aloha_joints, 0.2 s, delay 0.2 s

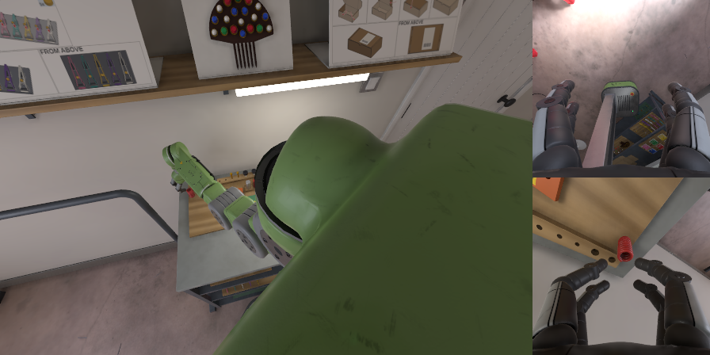R joints 15 31 11 54 152 95 59, 669 -354 922, 28 -7 -96, 22 98 0, 37, tips 18 -26 147, 18 27 146, -18 26 147, -18 -26 147. L joints 95 -29 91 53 65 -154 145, 48 571 1059, 0 -1 -100, 100 -9 0, 126, tips 18 74 147, 18 -74 147, -18 -74 147, -18 74 147. Torso joints 822. Base. Head -60 52. Camera 71 -65 1662, 31 -54 -78, -87 -50 0
[1.660, -0.508, 1.595, 0.918, 1.137, -2.690, 2.530, 1.00, 0.018, 0.074, 0.147, 0.018, -0.074, 0.147, -0.018, -0.074, 0.147, -0.018, 0.074, 0.147, 0.265, 0.546, 0.193, 0.947, 2.649, 1.663, 1.026, 0.30, 0.018, -0.026, 0.147, 0.018, 0.027, 0.146, -0.018, 0.026, 0.147, -0.018, -0.026, 0.147, 0.822, 0.000, 0.000, 0.000, -1.049, 0.901]

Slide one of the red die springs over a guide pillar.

[1.661, -0.507, 1.595, 0.917, 1.138, -2.690, 2.529, 1.00, 0.018, 0.074, 0.147, 0.018, -0.074, 0.147, -0.018, -0.074, 0.147, -0.018, 0.074, 0.147, 0.246, 0.582, 0.158, 0.904, 2.667, 1.599, 1.090, 0.29, 0.018, -0.026, 0.147, 0.018, 0.027, 0.146, -0.018, 0.026, 0.146, -0.018, -0.026, 0.147, 0.822, 0.000, 0.000, 0.000, -1.051, 0.901]
